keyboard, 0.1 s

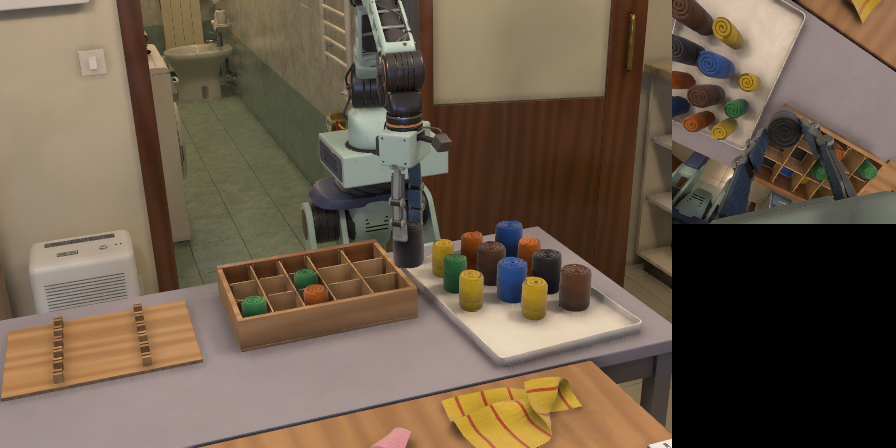R 100 612 1447, 1 100 -1, -47 0 -88, 56. Base. Camera 801, -2 39 92, 100 5 0

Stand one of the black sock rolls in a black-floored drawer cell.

> a22 w10 x5
